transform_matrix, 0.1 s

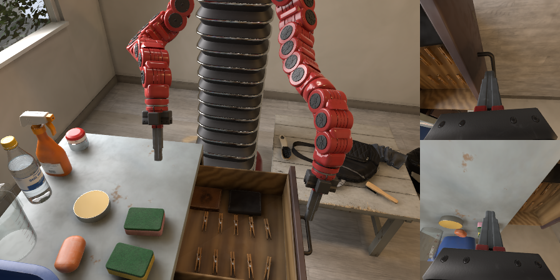R 620 -121 903, 53 11 -84, -11 99 6, 0. L 658 341 790, 36 -8 -93, -3 100 -10, 0. Camera 1212 160 1524, -74 -15 -66, -20 98 0
right matrix: -0.839 -0.106 0.535 0.620 -0.056 0.993 0.108 -0.121 -0.542 0.061 -0.838 0.903; gripper: 0.000
left matrix: -0.932 -0.026 0.361 0.658 -0.059 0.995 -0.081 0.341 -0.358 -0.096 -0.929 0.790; gripper: 0.000

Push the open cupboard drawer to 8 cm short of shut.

right matrix: -0.838 -0.106 0.535 0.620 -0.056 0.993 0.108 -0.121 -0.542 0.061 -0.838 0.903
left matrix: -0.932 -0.025 0.362 0.659 -0.059 0.995 -0.081 0.335 -0.358 -0.097 -0.929 0.790
